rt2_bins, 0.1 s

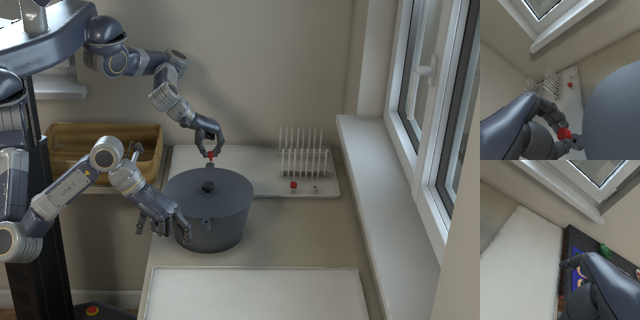R 503 -197 256, 0 0 -100, 98 17 0, 96, tips 15 -13 123, 24 106 124, 6 106 125, -10 40 66, -21 39 60. L 370 293 186, 5 5 -100, -70 -71 -8, 13, tips 15 -32 124, 24 -60 125, 6 -60 126, -10 -43 56, -22 -42 51. Base. Camera 1192 -1251 1206, -36 78 -51, 90 43 1

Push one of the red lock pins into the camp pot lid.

0 128 128 128 128 128 128 0 128 128 128 128 128 128 128 128 128 128 128 128 128 128 128 128 128 128 128 128 128 255 127 131 129 128 127 128 128 127 128 128 128 128 128 128 128 128 128 128
